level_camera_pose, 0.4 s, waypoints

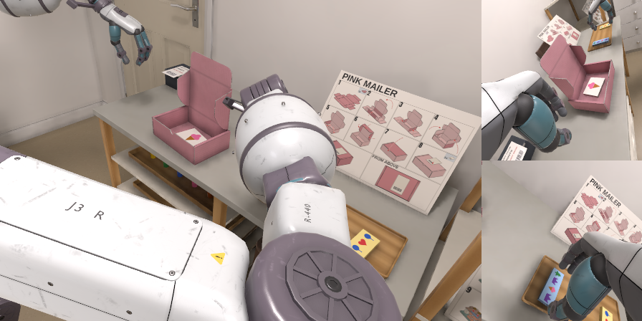R 145 505 664, 4 100 -4, 66 0 75, 68, tips 21 14 153, 30 102 154, 6 103 154. L -329 417 1074, 7 100 0, -100 7 7, 25, tips 21 -36 153, 30 -81 154, 6 -81 154. Base. Camera 641, 5 60 80, 100 -9 0
R536626416504600496566500575068t500500500i500500500m500500500 L418604518507600500400507507025t500500500i500500500m500500500 B500500500

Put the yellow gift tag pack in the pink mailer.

R551626406502600494593500538068 L418604519507600500400507507025
